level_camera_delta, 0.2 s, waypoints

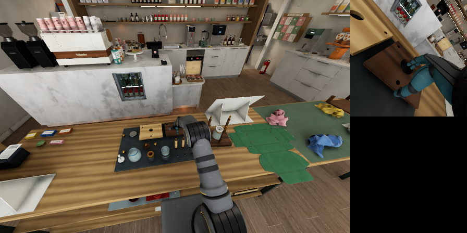R 12 703 640, 0 100 0, -17 0 99, 72, tips 12 -3 104, 20 82 106, 5 81 105. Base. Head -9 41. Camera 1571, 0 66 75, 100 0 0

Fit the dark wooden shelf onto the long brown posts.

R502508499500501500499t500501500i500500500m500500500 B500500500 E501500
